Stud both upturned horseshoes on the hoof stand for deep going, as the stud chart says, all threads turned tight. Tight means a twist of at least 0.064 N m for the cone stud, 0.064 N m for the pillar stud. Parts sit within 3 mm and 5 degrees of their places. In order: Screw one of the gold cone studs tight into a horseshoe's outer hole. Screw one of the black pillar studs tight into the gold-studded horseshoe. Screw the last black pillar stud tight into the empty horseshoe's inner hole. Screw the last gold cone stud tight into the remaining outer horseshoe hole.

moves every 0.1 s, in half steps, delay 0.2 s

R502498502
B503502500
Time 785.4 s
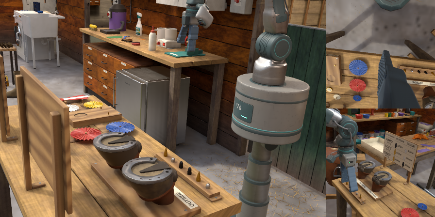C519 R532566626500600499540499408090e613462658

B511508500
B523516500
R499500492 B534524500
B543531500
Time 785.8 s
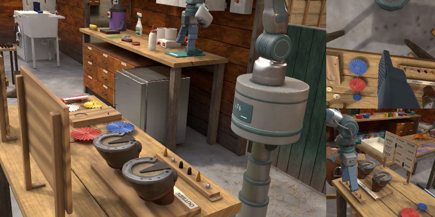C519 R530566622500600499540499408090e609462654

B549535500
B553537500
B553537500
B551536500
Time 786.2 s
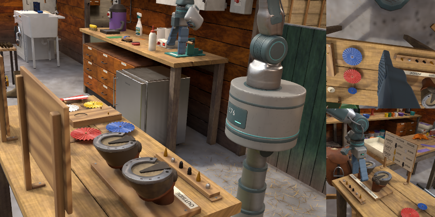C519 R517566601500600499540499408090e597462633

B545532500
B537526500
B526518500
B514510500
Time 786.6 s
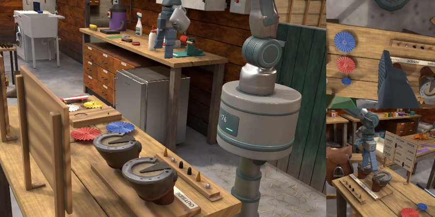C519 R506566580500600500540500408090e586462614

hold
hold
hold
hold
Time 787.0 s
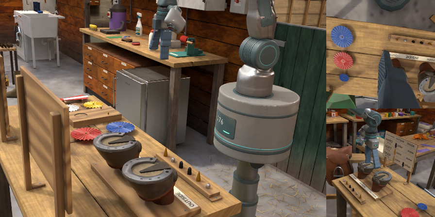C519 R504566578500600499540499408090e584462610

hold
hold
hold
hold
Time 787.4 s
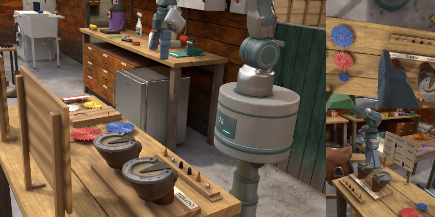C519 R503566577500600499540499408090e583462610

hold
hold
R507514487500478500460
R513534471498454498460
R518556454495426494460
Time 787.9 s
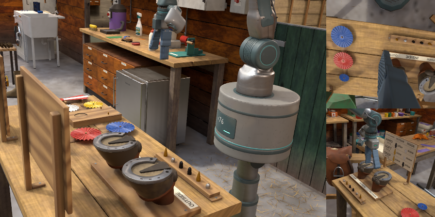C519 R504566577500600499541499409090e583462610

R519570448493408493460
R521588444493398493460
R521598444495396492500
R517606448497396490500
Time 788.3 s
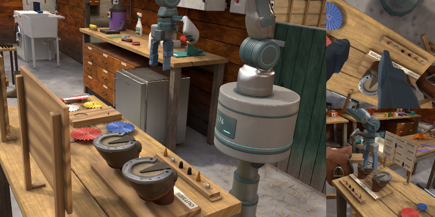C519 R507579568505600498583495444050e575465604

R516610452499396490500
R510614461499396490500
R509616469501396490500
R504616480503396492500
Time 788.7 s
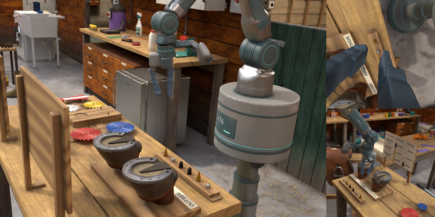C519 R510601557512599503598488516024e559474590

R502614484503400494500
R499600490504416496500
R500580498504438498500
R500556500502466500500
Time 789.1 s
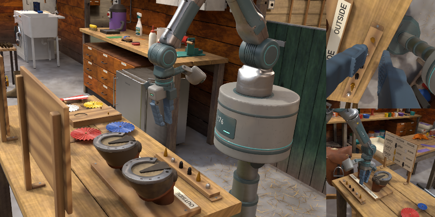C519 R510626552512598514562482576024e547488576

R500536502
R500516502
hold
hold
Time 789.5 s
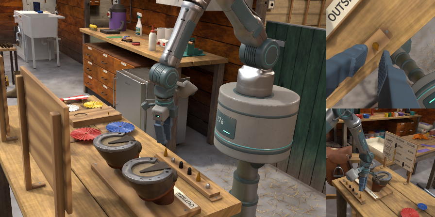C519 R510637552509598518544480587024e543494572

R502498502500500500500
R502502502
R504518504
R507536507
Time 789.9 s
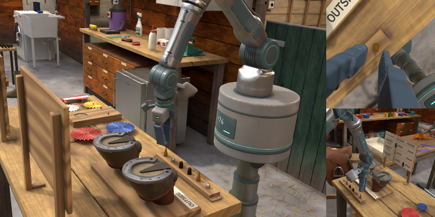C519 R510638552509598518544480587024e543494571

R509548509
R507548511
R505540510
R505532508
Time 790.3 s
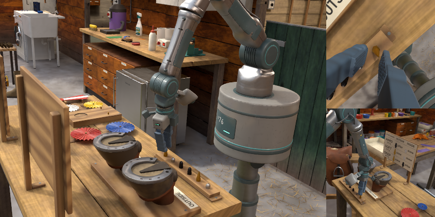C519 R511647553509598518545480587024e539499569

R502520502498502500500
R502512502
hold
R500500502
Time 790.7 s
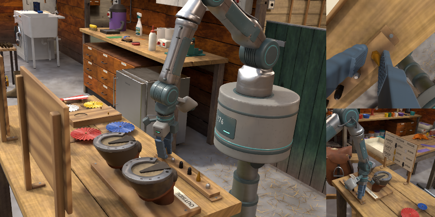C519 R511652554510598518545480587024e537503567

R500498502500500500476
hold
hold
hold
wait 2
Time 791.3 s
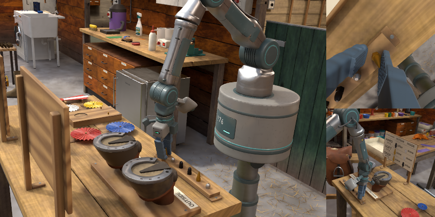C519 R511652554510598518545480587024e537503567

hold
hold
hold
hold
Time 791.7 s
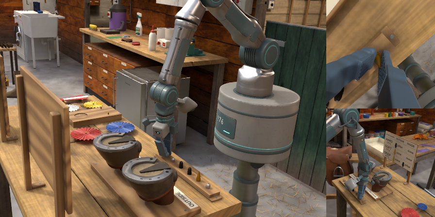C519 R511652554510598518545480587010e537503567

hold
hold
R502496502
hold
R502496502
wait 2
R502488502
R502474502
R500454502
R498436502
